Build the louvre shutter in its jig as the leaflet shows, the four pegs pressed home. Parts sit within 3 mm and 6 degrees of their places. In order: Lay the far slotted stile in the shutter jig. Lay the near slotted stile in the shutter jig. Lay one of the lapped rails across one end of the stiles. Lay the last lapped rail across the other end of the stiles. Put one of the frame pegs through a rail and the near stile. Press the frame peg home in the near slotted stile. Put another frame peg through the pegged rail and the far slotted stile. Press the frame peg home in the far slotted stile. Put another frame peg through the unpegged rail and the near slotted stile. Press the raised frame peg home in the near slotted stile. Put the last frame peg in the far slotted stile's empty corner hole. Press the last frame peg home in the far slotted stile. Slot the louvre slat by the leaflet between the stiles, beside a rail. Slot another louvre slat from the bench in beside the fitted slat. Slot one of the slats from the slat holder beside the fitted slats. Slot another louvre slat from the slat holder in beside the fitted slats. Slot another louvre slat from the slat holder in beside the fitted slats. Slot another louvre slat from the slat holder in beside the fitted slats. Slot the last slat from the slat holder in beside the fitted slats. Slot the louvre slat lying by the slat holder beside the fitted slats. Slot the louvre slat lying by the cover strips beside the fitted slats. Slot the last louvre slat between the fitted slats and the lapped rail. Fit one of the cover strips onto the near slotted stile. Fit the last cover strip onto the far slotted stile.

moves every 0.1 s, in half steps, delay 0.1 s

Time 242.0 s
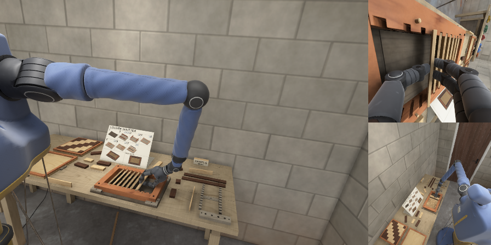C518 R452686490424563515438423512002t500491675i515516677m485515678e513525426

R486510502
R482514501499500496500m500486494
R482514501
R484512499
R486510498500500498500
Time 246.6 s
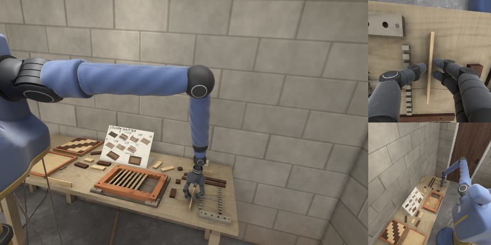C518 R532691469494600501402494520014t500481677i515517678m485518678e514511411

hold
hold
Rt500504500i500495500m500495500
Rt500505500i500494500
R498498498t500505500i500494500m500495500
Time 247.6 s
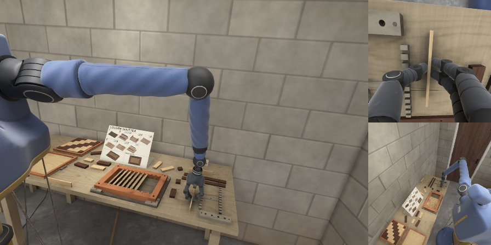C518 R532691469495600501402494520003t500486677i515511678m485511678e514511412

Rt500518491i500486494m500488494
Rt500517492
hold
hold
R496484499498500500500
R492472501498500502500
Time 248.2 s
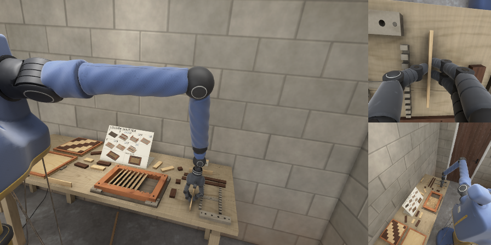C518 R532691469494600500402495520001t500487676i515511678m485511678e514511411

R468460507500500510500
R439454514503500519500
R416454521504500525500e499494482
R405458525503500529500e500502486
R400464526503498531500
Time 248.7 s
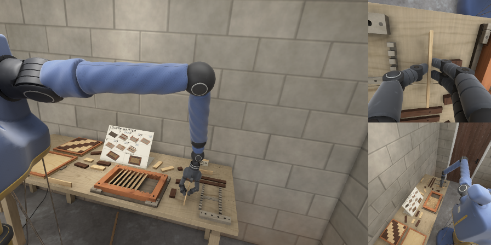C518 R518681472481598502404481520001t500487676i515511678m485511678e513508405

R398472528505498531500
R396480528505498531500
R394484527503498531500
R394490527503498529500
R392496527503500529500e504530525
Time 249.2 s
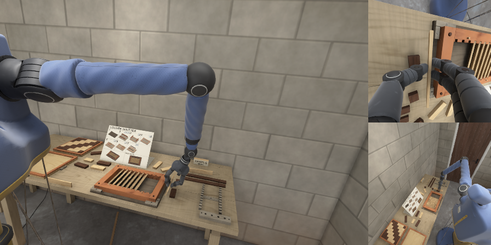C518 R491675480456590504412456518001t500487676i515511678m485511678e514509407

R394502529505500531500e503540533
R398508528505498529500
R414512520504498525500
R435510514501500518500
R465504506500500510500
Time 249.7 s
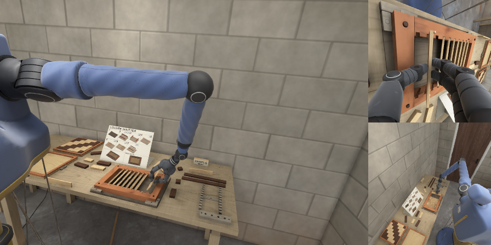C518 R466677487437577506424436516001t500487676i515511678m485511678e514517415

R486500502501500504500
hold
hold
hold
hold
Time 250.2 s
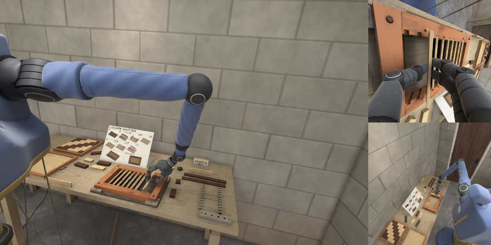C518 R463677487434575506426434515001t500487676i515511678m485511678e514517416

R494500499
R490502498500502502500
R488504498
R490504498
R492504499498502500500
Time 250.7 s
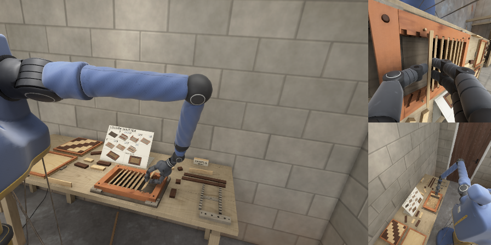C518 R461679488434574507427433516001t500487676i515511678m485511678e514518417

R494504499496504501500
R496504501496504501500
R496504501
R496502501498500500500
R496502501
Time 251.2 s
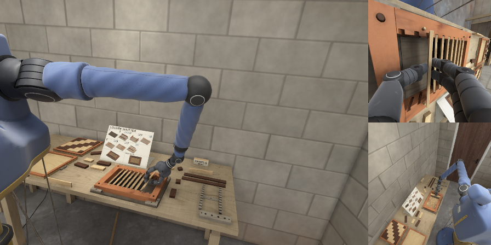C518 R460681488433574506428434520001t500487676i515511678m485511678e514520419

R497500504
R498500502
R498500500502502498500
R496500497504502499500
R497500495506500499500
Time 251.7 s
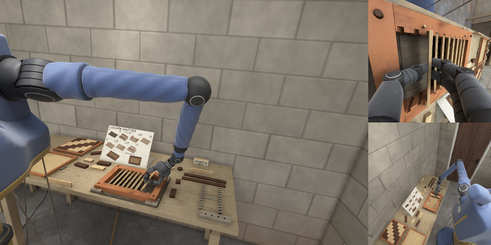C518 R460681489434574507428434520001t500487676i515511678m485511678e514520420

R497502495506500499500
R499504496506500499500
R497504495504500499500
R492504497504502499500
R490504496504504499500
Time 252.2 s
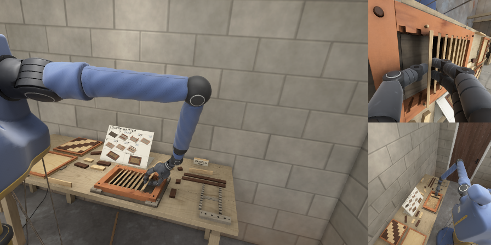C518 R459683489434575510427433517001t500487676i515511678m485511678e514520419

R492502497
hold
R496498497
hold
hold
Rt500508497i500493498m500493498
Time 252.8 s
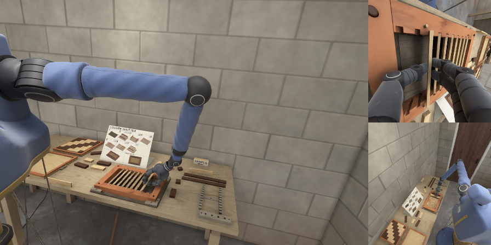C518 R458684488434575512427433517002t500487676i515511678m485511678e514520419

Rt500501500i500499500m500499500
Rt500499500i500501500m500501500
Rt500497500i500503500m500503500
Rt500497499i500504499m500504499
Rt500495499i500507499m500506499
Rt500495500m500505500
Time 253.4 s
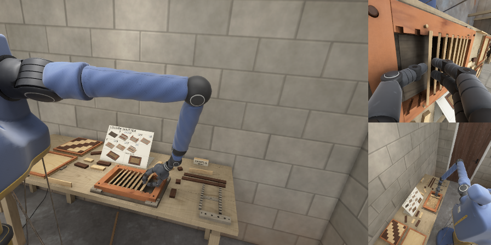C518 R458684488434575512427433517011t500482676i515515678m485516677e514520419

Rt500497500i500504500
hold
hold
R512480498
R527464498500502500500t500499500
R541458511499512496500t500503499i500498499m500497499
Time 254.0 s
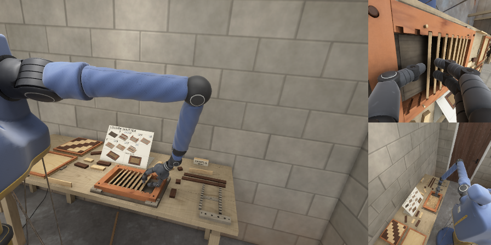C518 R460682488435575512427434517017t500480676i515519678m485519678e514518416

R548464526495524491500t500508497i500494498m500494498e502484464
R559470538494530487500t500501500i500499500m500499500e499494467
R566476545494534485500t500504499i500496499m500496499
R569482550494534485500t500498502i500501501m500501501
R570484552494534485500t500504499i500497499m500497499
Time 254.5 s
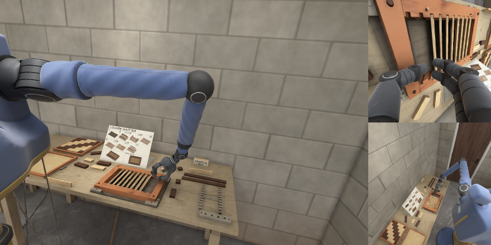C518 R476674498446581523428442537009t500484675i515515677m485515677e514514407

R569490550492536485500t500497501i500502501m500503501
R569490550490536484500t500497501i500502501
R569492550490536486500
R569494552490534486500
R569498552488534486500e501524533
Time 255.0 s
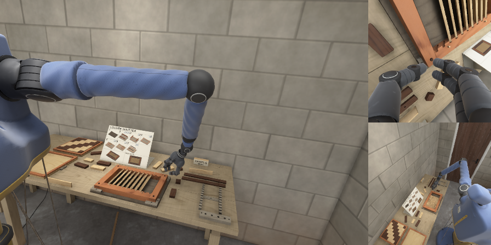C518 R495673512466589530438454564013t500482676i515517678m485517678e514515409

R570498554488536486500
R570498552488536488500
R569500552486534490500
R569502552486534490500
R568504554486536490500
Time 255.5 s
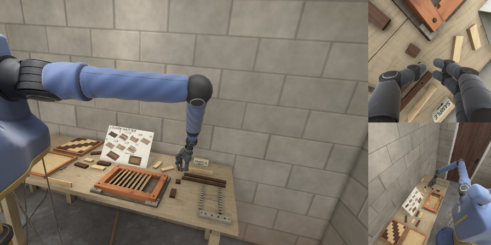C518 R515673526483595527457469585014t500481676i515517678m485517678e514520420

R570506552485536491500
R570508552485534493500
R570512552483534493500
R569516552483536493500
R565522549483536495500
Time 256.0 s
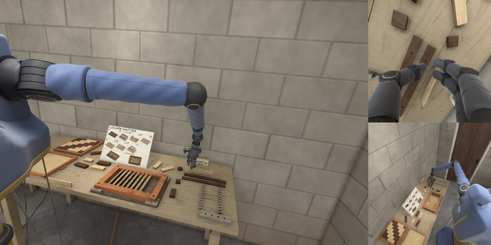C518 R535677540495599516486483598014t500481676i515517678m485517678e511530441

R561526547485534495500e462552623
R548526538487528496500e459550617
R536518530490520496500
R517512509494510497500
R504502501
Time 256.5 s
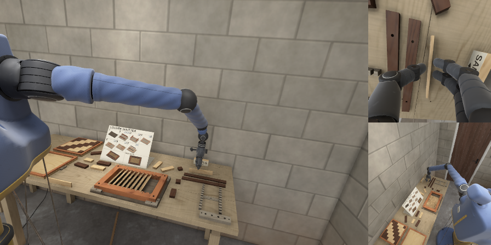C518 R549684550499600505510495599014t500481676i515517678m485517678e503539462

hold
hold
R496496497500500500500
hold
R498500498
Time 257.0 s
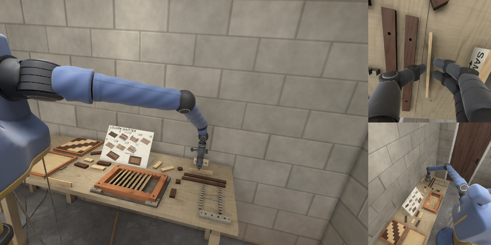C518 R549684550500600505511495599014t500481676i515517678m485517678e503539462

R498514498
R499528496
R497534495
R499526496
R498514498502500500500
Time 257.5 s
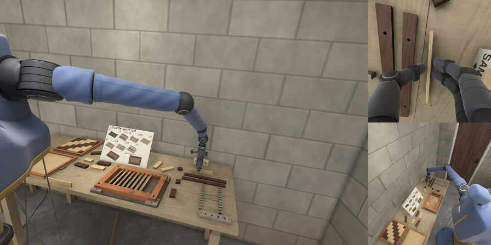C518 R549690550500600504511496599014t500481676i515517678m485517678e501543465

R498502498
hold
hold
hold
Rt500504500i500496500m500496500
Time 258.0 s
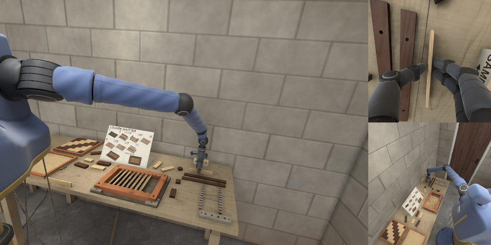C518 R549692550500600505511495599014t500481676i515517678m485517678e501543465

hold
Rt500504500i500496500m500496500
Rt500504500i500495500m500496500
Rt500504500m500496500
Rt500499500i500501500m500495500
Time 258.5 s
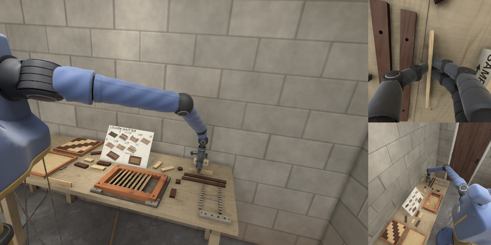C518 R549692550500600505511495599004t500486677i515512678m485513678e501543465

Rt500504499i500497499m500498499
Rt500510496i500492497m500494497
Rt500517492i500488495m500490495
Rt500517492i500487495m500488495
Rt500517492i500486494m500487494
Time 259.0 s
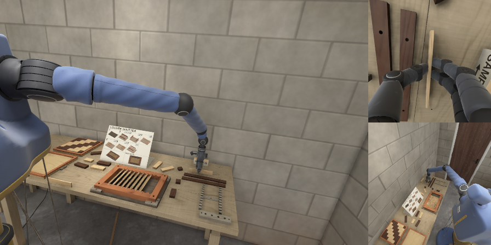C518 R549692550500600505511495599002t500487676i515512678m485512678e501543465

hold
hold
hold
hold
R496482497
R495470495500498500500
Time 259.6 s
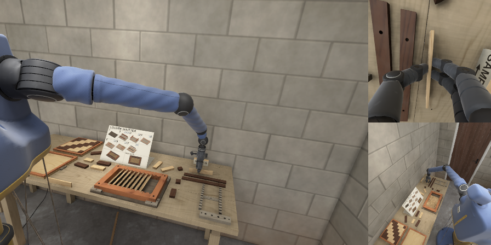C518 R549692550500600505511495599001t500487676i515511678m485511677e501543465

R481456483504488501500
R467450468510478500500
R453450454514470502500
R442454448514464502500
R436460445515462505500
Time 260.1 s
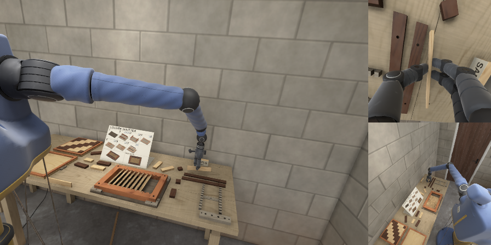C518 R541681544498599512493488599001t500487676i515511678m485511677e510531444

R434468445515464507500
R432474442513464506500
R431480442513464508500
R431482440514462510500
R431484440514462510500e508480440
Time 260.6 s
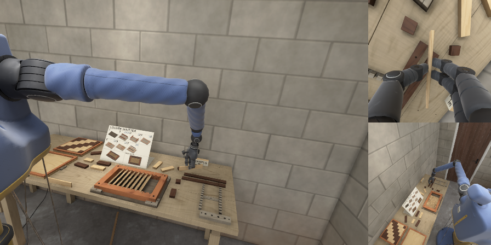C518 R524674530489597522463475589001t500487676i515511678m485511677e514521423

R431486438513464510500
R431488440512464512500
R431492440510464512500
R430494442510462512500
R432496442510462514500
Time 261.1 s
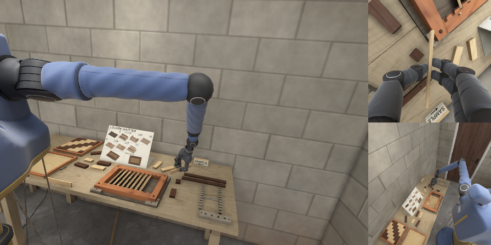C518 R506672515473593526439462570001t500487676i515511678m485511677e514515410

R432496442510464516500
R431498440508464515500
R430502442508464513500e500500498
R432506442508462515500e501506508
R432508444506462515500e501508518
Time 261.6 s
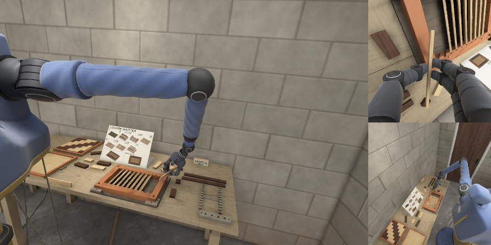C518 R487672500454586521425450543001t500487676i515511678m485511677e514513406

R434514445504464515500
R437518449504466515500
R448520457502470514500
R462516470500478510500
R478508484499488506500
